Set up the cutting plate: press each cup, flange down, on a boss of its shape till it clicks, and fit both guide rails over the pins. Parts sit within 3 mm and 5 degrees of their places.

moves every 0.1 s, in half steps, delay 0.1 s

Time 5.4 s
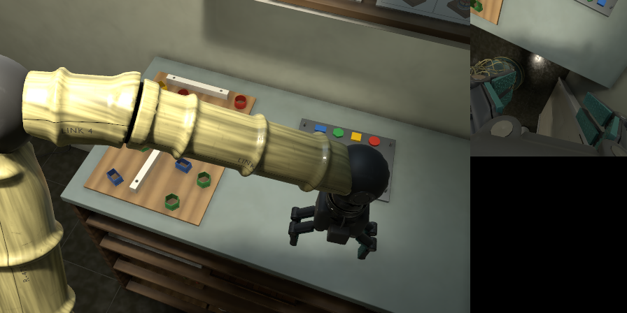C555 R545684335500600500598500479112e431588333

hold
B505500498
B518500492
B533500484
B545499477
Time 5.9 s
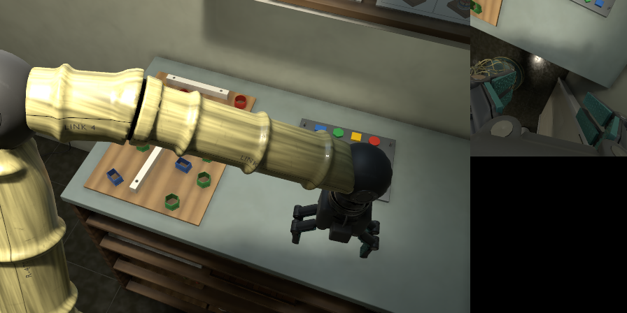C555 R548683338500600501597500477112e434587339

B551499474
R501500497 B550499476
B543499480
B530499486
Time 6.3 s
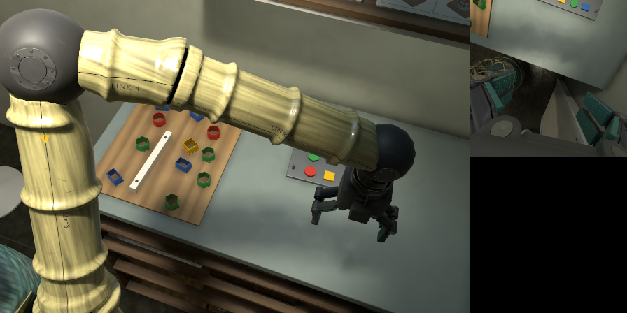C555 R559684346500600500595500470112e445588355

B514500494
R497496495
hold
hold
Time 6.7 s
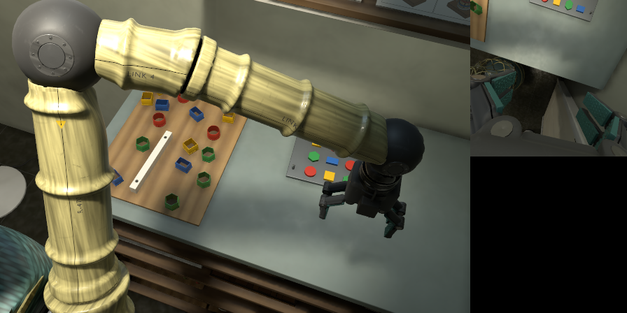C555 R560683347500600500595500469112e446588358

hold
hold
hold
hold
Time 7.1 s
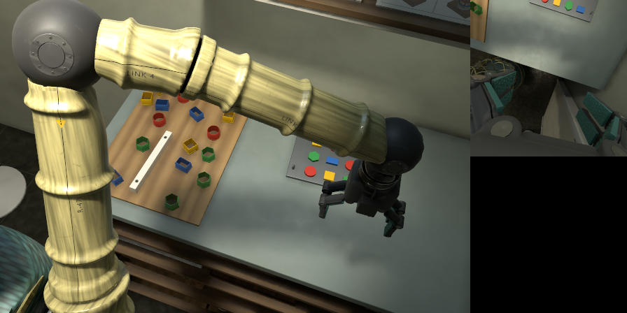C555 R560684347500600500595500469112e446588358

hold
hold
R495502513
R488506528500500500460
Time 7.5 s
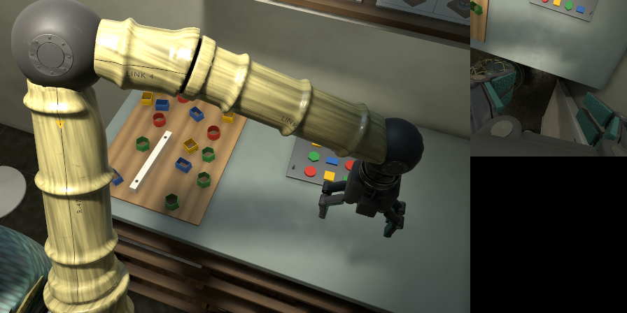C555 R560684348500600500595500469112e446588358

R480514548500500500460
R476522563500500500460e475520534
R470528579500500500460e474514523
R466532594500500500479e484492487
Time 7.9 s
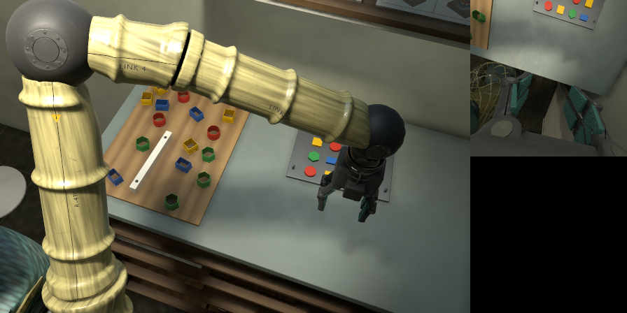C555 R555689362500600500595500469056e441591363

R464532596e487488482
R463532594e492494491
R464536598e498498494
R465538600502502499500e508496490
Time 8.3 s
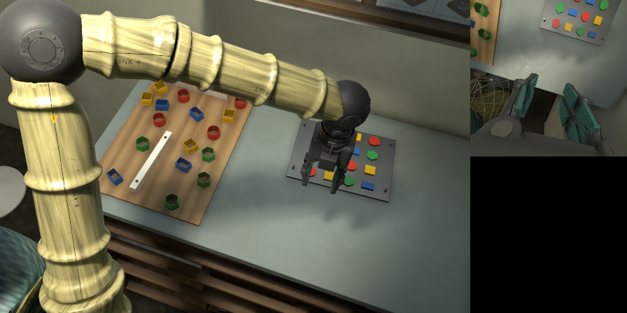C555 R547696382500600499595500468049e439590361

R465538597e505504507
R464538596e507508514
R462540599e511510516
R465540600
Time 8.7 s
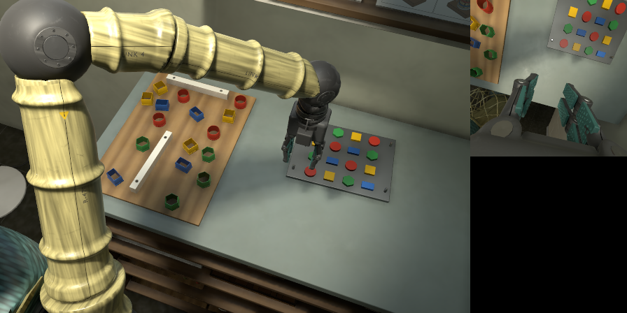C555 R540705404500600499595499468049e440591364

R465540597e511520529
R465540597e517518525
R465540597503502501500e515522529
R465540597e523520526
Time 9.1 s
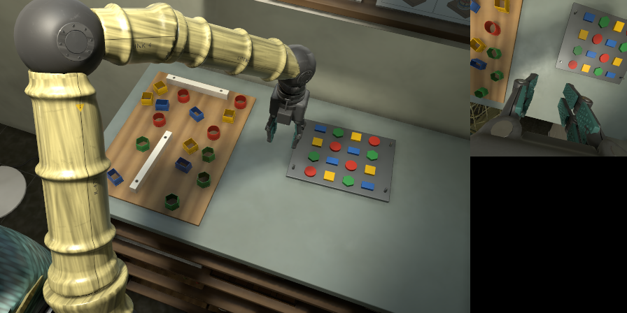C555 R532714425500600499594500467049e442597371

R464540598e524522527
R465540597e531522527
R465540597e524530534
R466538599e514538541
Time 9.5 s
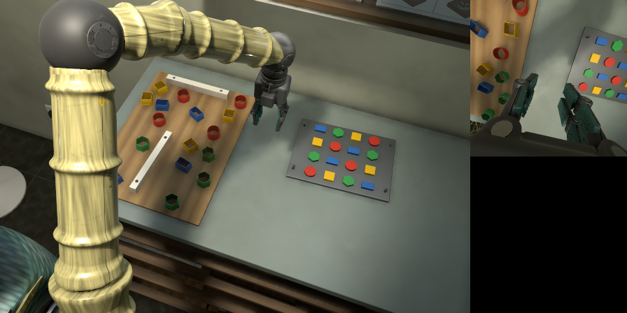C555 R524723446500600499594500467049e446602378

R464540598e523538540
R464542598e521542541
R468542598503502501500
R467544596
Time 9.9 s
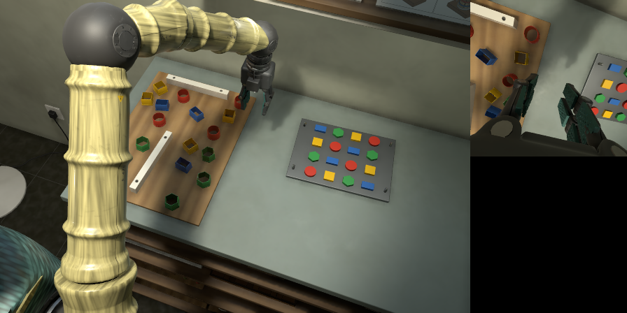C555 R517732467500600499594500466049e449613389

R468542588
R473538577e512548538
R478530564e525536526
R485526552
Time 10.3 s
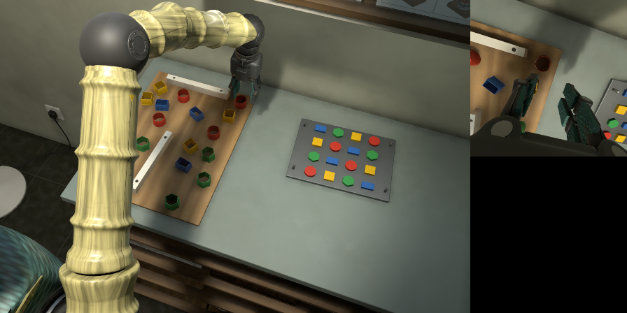C555 R510741484500600499594500466049e451623397

R489520540
R489514530
R493506515
hold
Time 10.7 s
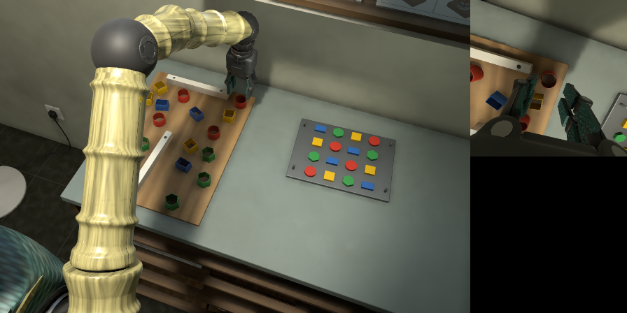C555 R508744490500600500594500466049e452628401

R502500499
hold
R500502500
R500516500
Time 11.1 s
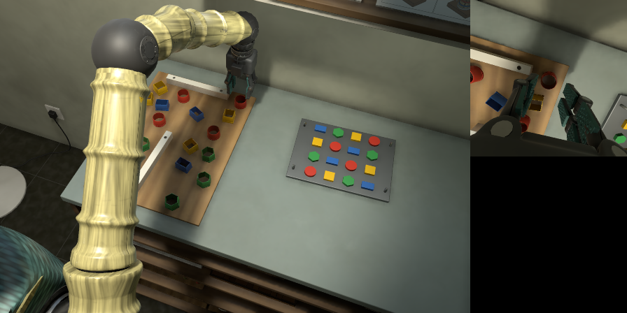C555 R508744490500600500594500466049e452628401

R501532502
R502540503
R502538503500502500500
R500534500
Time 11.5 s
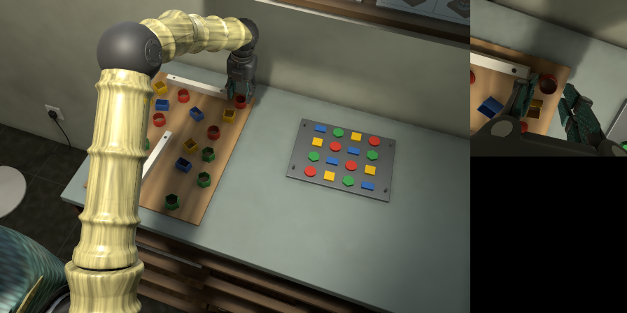C555 R509752491500600500594500466049e454632403

R497530499500500500500
R498524501
R500516500
R499508498
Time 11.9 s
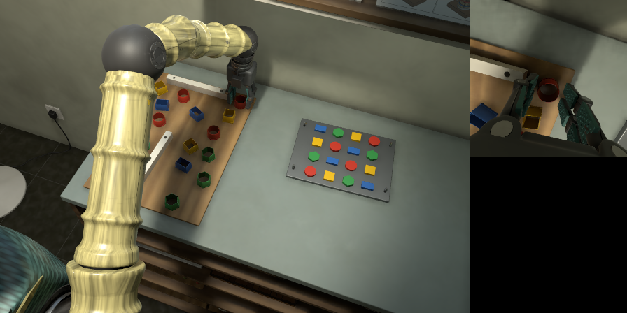C555 R509758491500600500594500466049e455635405

R499502498
hold
R500500500500500500487
hold
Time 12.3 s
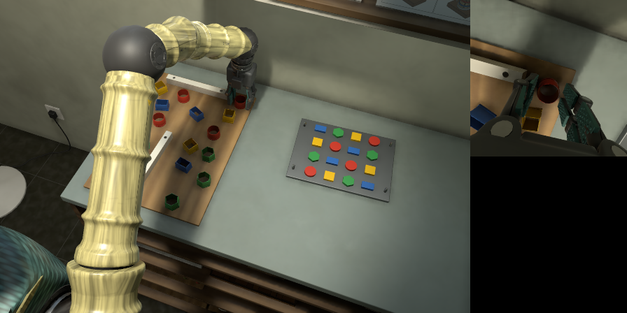C555 R509758491500600500594500466045e455635405

hold
hold
R500496500
R500490500
R500480500
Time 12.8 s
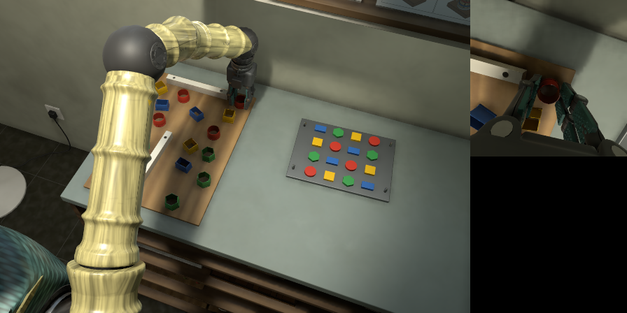C555 R509757491500600500594500466038e455635404

R499468498
R505460497
R520458494
R539466485
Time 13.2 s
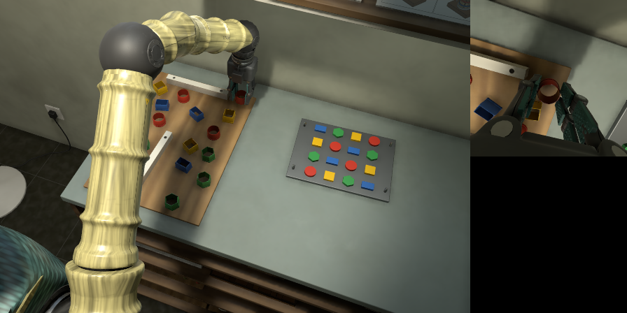C555 R510749490500600500594500466038e455631402

R557476480e528490491
R574484473500498500500e539494490
R588490468e554496487
R597494464500498500500e561498487
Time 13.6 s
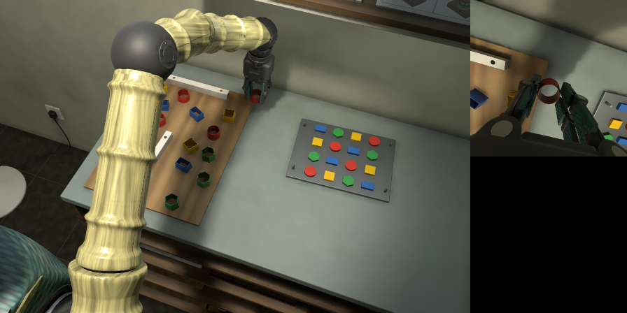C555 R526746485500600500594500466038e464629399

R599494463
R597496464500498500500
R597496464
R599496463
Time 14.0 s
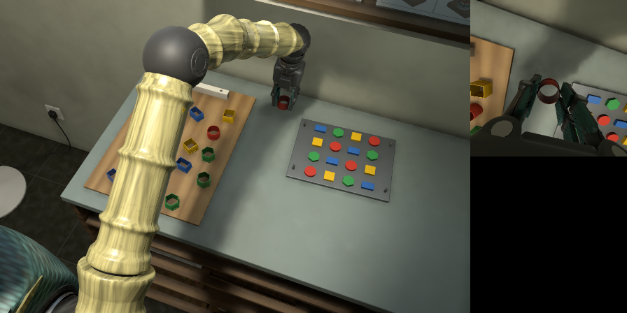C555 R547745477499600500595501468038e479629396

R599496463
R597498464502498499500e559516483
R597496464
R599498463499498498500
